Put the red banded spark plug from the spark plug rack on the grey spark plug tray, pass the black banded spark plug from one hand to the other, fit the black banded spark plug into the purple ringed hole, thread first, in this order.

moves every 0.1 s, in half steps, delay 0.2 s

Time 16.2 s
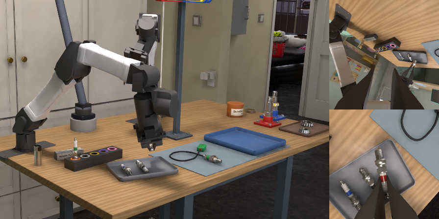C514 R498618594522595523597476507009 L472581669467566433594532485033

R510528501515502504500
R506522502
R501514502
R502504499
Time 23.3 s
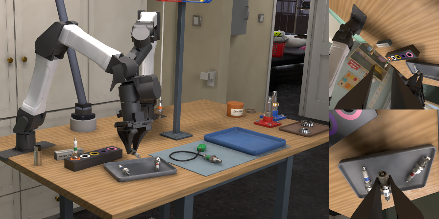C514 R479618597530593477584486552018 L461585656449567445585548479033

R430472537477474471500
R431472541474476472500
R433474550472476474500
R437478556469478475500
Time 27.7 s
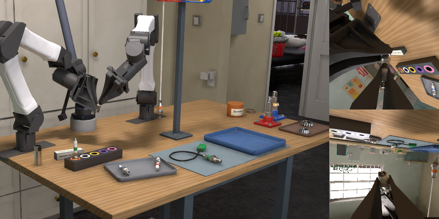C514 R447601650584533457540517590018 L450591645433562459574564477009

R502500501500500500520
hold
hold
hold
R498500501
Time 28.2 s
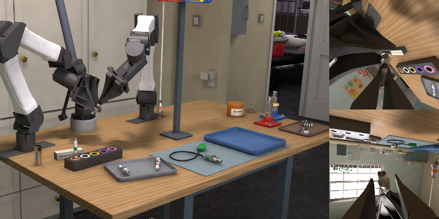C514 R448601650584533457540517590038 L450591645433562459573564477009

R495498505
R488496507
R477496515500496500500
R470494521500492500500 L503504497
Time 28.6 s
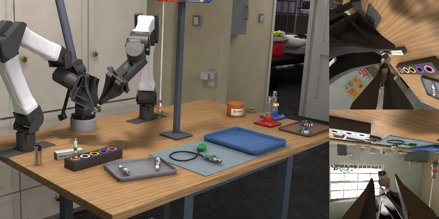C514 R446601651584534457539517590038 L450591645433562459573564477009

R462498527499484502500 L503506490500498494500
R456504532499476504500 L501506480499498489500
R456510534498470506500 L504510462496496482500
R459516528500468508500 L504516447495496474500
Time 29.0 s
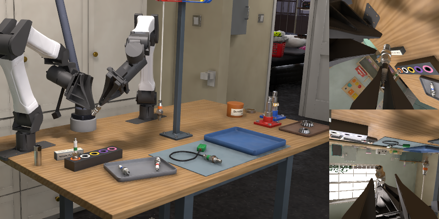C514 R440601656587536466530517594038 L450592643436564458576561477009

R466516520500474508500 L506522433494494467500
R474514514498480506500 L506524423493492463500
R483508508499488504500 L509526420494492461500
R491504502 L513528421494492459500
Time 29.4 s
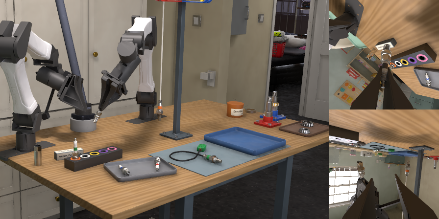C514 R433604661590539481512518598038 L451596631451574454587545479009

L515528428494492461500
L518528434495492465500
L517526445496494470500
L514522456496496476500
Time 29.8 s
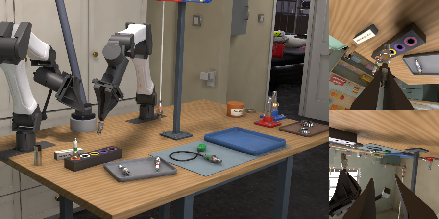C514 R432604662590540483510519598038 L454601618473581448596521483009

L510516470498498483500
L506510479499498489500
L503506488
L502502494
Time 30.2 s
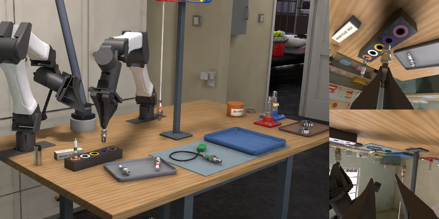C514 R432604662590540483510519598038 L456604611484583447598509485009

hold
hold
L499504496
L500508494501502498500
L500512494502502499500
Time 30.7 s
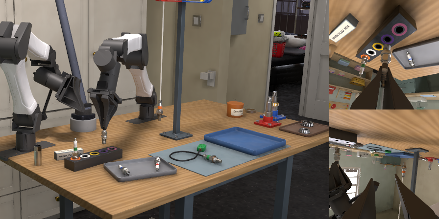C514 R432604662590540483510519598038 L456605610485583446599508485009

L499514496
L497514495
L499512496
L499508498500500500500
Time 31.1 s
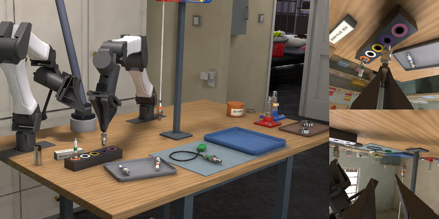C514 R432604662590540483510519598038 L456607609485584448598508484009

L499506498
L499502498500500500500
hold
hold
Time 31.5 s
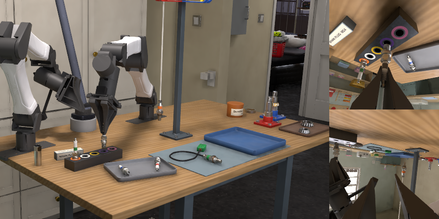C514 R432604662590540483510519598038 L456608609485584448598508485009

L501500498
hold
L497502497
hold
L499504498
L499506498
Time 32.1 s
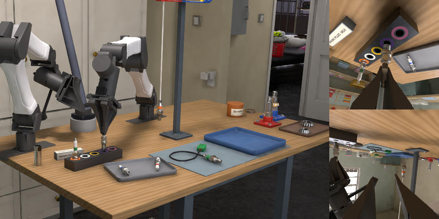C514 R432604662590540483510519598038 L456609609485584448598508484009

L499510498
L499510498
L499512498
L500510500
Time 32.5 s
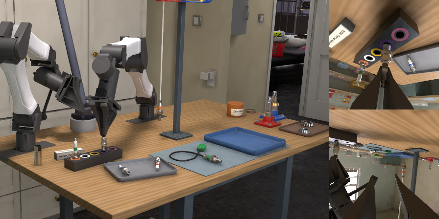C514 R432604662590540483510519598038 L456610609485584448598508484009

L501506498
L498504499
L498500499
hold
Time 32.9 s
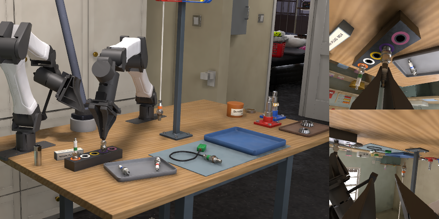C514 R432604662590540483510519598038 L456612609485584448598508484009

hold
hold
L501500498
L501502498
L498504499
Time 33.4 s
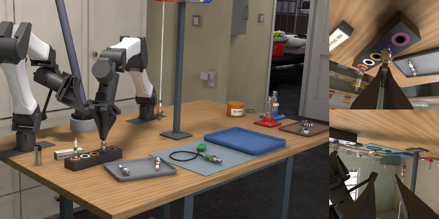C514 R432604662590540483510519598038 L456613609485584448598508484009

L498508499
L501510498
L500508500
L500504500
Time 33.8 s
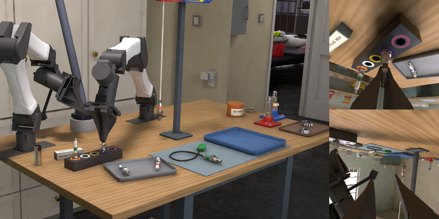C514 R432604662590540483510519598038 L456614609485584448598508484009

L500504500500500500527
hold
hold
hold
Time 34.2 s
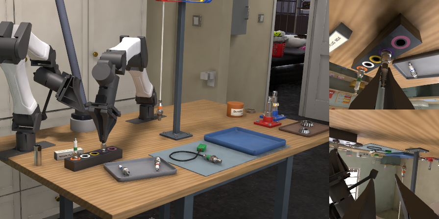C514 R432604662590540483510519598038 L456615609485584448598508484035

hold
L501498502
L503490505
L503472511
L505458518
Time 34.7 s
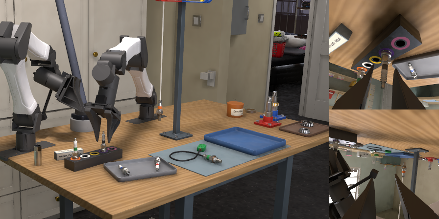C514 R432604662590540483510519598038 L456614609485584448598508484036

L512442526496502501500
L516436533493504502500
L518436540493504504500
L518442540493504504500
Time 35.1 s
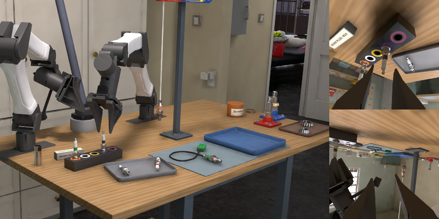C514 R432604662590540483510519598038 L458606613485583447598508484036

L516456533493504502500
L514468525
L508480515498502501500
hold
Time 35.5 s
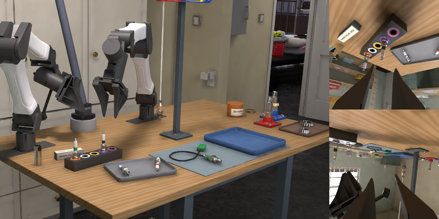C514 R432604662590540483510519598038 L461597619482581444598509481036

L501494502
hold
hold
hold
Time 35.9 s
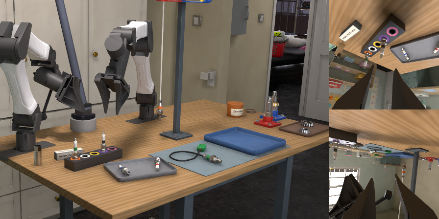C514 R432604662590540483510519598038 L462595621481580443598510481036

hold
hold
hold
hold
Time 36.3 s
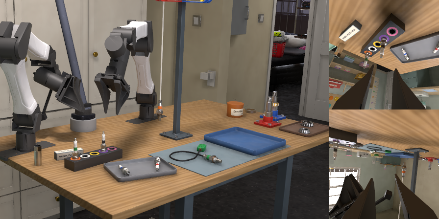C514 R432604662590540483510519598038 L462595621481580443598510481036

hold
hold
hold
hold
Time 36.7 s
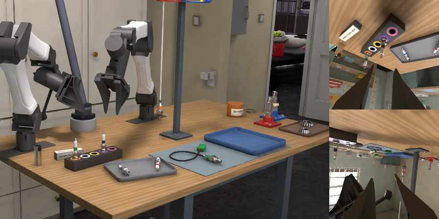C514 R432604662590540483510519598038 L462595621481580443598510481036

done
